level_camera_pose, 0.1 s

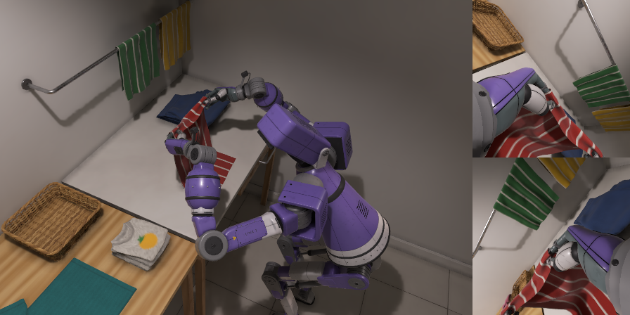R -77 909 1282, -78 18 -60, -53 34 78, 0, tips 15 48 122, 22 55 126, 4 51 124, -12 48 122. L -170 910 1086, -2 18 98, 94 -34 9, 0, tips 13 -46 121, 17 -56 125, 4 -54 123, -13 -52 122. Base. Camera 2032, 4 69 72, 100 -5 0
R481727571422518440447534578000t500500500i500500500m500500500r500500500 L458727521498518598594466509000t500500500i500500500m500500500r500500500 B500500500

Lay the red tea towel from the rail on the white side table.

R476732573422519440449535578000t504526485i498479490m501494496 L453732524497519598593465510000t507474485i503520491m501506497
